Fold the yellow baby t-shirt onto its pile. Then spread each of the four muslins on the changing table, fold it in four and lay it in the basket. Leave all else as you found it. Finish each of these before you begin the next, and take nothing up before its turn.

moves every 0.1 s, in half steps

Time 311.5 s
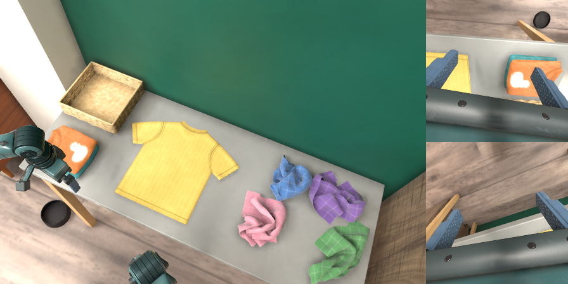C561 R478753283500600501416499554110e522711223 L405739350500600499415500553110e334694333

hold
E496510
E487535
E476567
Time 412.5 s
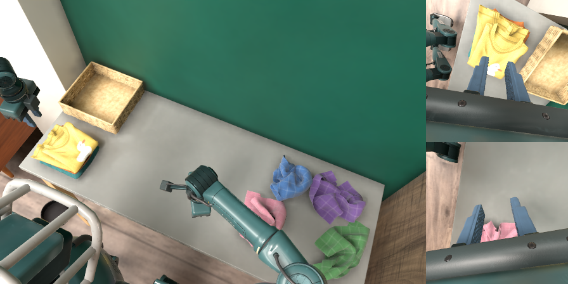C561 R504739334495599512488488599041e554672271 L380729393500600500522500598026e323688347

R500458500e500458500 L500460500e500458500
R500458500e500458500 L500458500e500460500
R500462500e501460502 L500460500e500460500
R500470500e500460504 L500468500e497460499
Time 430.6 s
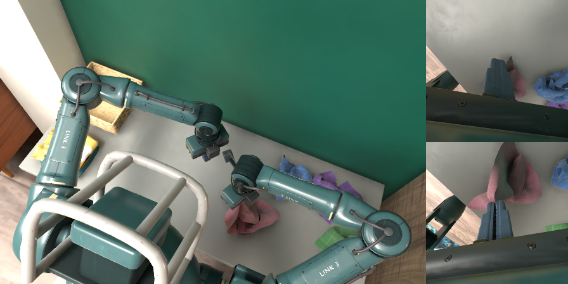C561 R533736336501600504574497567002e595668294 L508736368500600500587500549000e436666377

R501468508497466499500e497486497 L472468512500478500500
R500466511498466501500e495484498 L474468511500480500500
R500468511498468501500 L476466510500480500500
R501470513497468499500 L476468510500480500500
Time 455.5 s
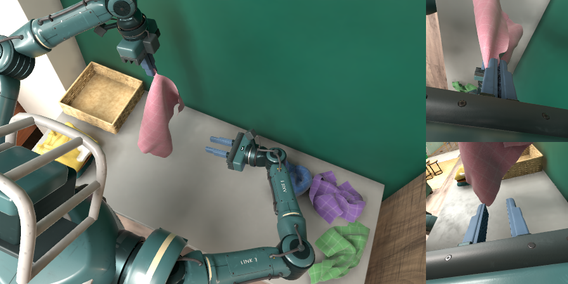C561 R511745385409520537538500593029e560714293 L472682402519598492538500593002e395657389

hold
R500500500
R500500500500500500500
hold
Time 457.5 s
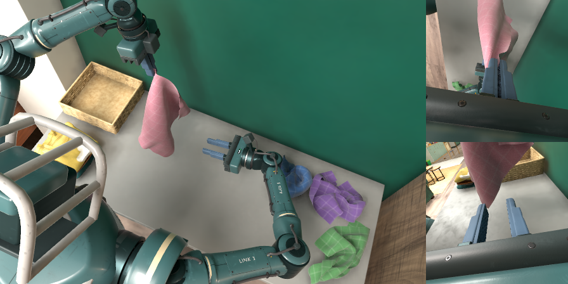C561 R510748386409517537538500593029e559717293 L472682402519598492538500593002e395657389

hold
hold
hold
hold
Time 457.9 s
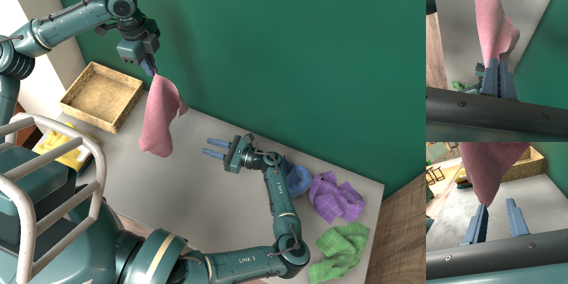C561 R510748386409517537538500593029e559717293 L472682402519598492538500593002e395657389

hold
hold
hold
hold
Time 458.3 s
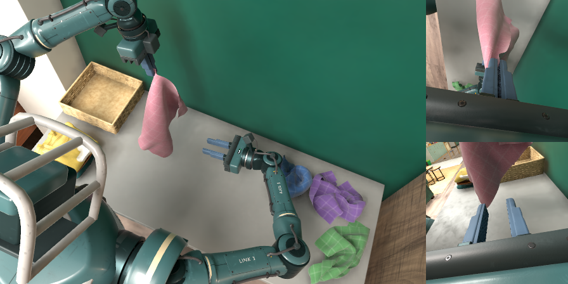C561 R510748386409517537538500593029e559717293 L472682402519598492538500593002e395657389

hold
hold
hold
hold
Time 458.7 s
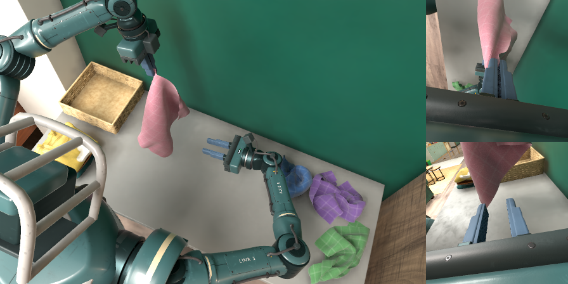C561 R510748386409517537538500593029e559717293 L472682402519598492538500593002e395657389

hold
hold
hold
hold
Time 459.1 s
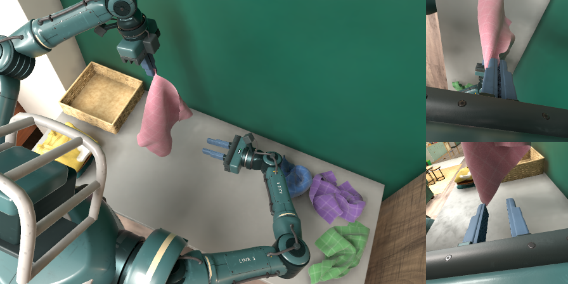C561 R510748386409517537538500593029e559717293 L472682402519598492538500593002e395657389

hold
hold
hold
hold
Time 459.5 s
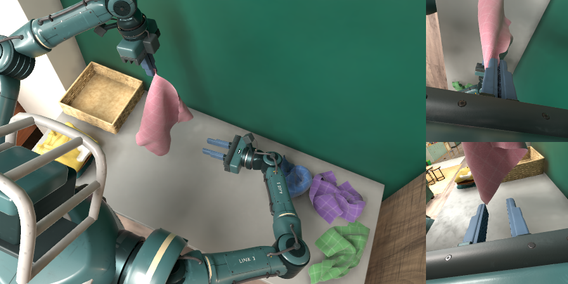C561 R510748386409517537538500593029e559717293 L472682402519598492538500593002e395657389

hold
hold
hold
hold
R496496500496514495503
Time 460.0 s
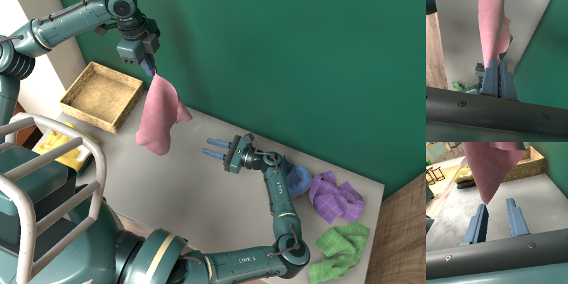C561 R510748386409517537538500593029e559717293 L472682402519598492538500593002e395657389

R490494498493526488504
R490492496493530488500
R490490498493532490500
R491490499496532491500 L501500502
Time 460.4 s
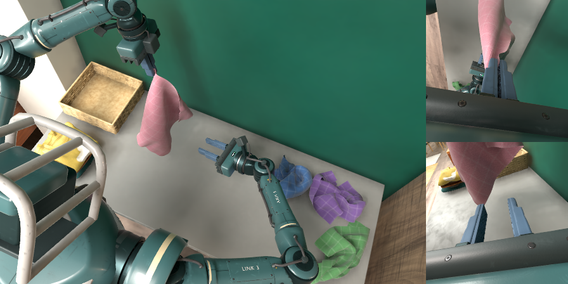C561 R508746385421527554557501582033e562712284 L472682402519598492538500593002e395657389

R492490497499532494503
R490490498500534496500
R490490498501534497500
R490490498502534499500
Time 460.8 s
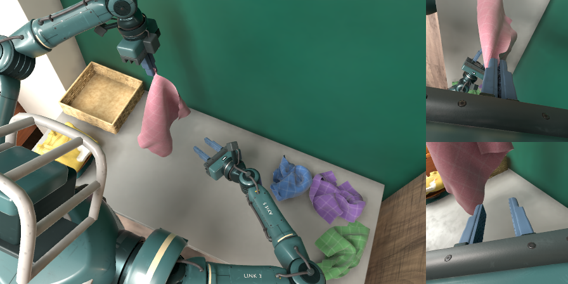C561 R505744385438530572575499566036e563708277 L472682403519598492538500593002e395657389

R491492499505534502503
R491490499508532503500
R490492498509532505500
R490490498511532506500
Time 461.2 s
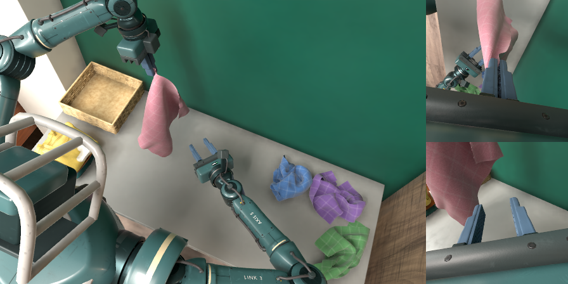C561 R503742384457525587589498545039e563707275 L472682403519598492538500593002e395657389

R488490498513530505503e490540498
R489490500517530508500e488548503
R491492499517526508500e487546505
R495494498511516506500e491528504
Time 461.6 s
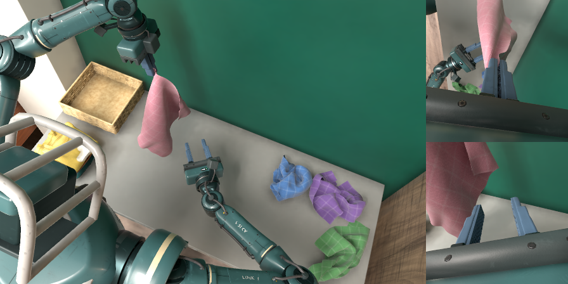C561 R501740384476513596597499524042e561716275 L472682403519598492538500593002e395657389

hold
hold
hold
hold
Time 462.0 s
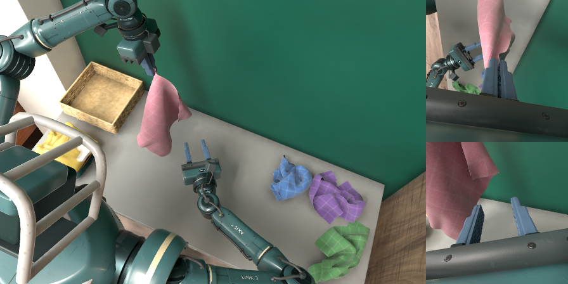C561 R501740384478511597598500522042e561717275 L472682403519598492538500593002e395657390

hold
hold
hold
hold
